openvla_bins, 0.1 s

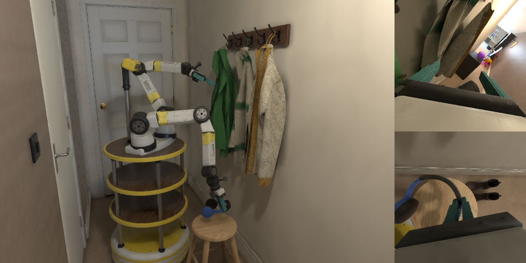R 164 480 1711, 35 91 22, 49 2 -87, 11. L 72 -336 1855, 59 49 -64, -66 -15 -73, 110. Camera 1476, -1 -97 -25

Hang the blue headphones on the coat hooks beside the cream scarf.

128 121 124 128 128 128 0 128 128 128 128 128 128 255
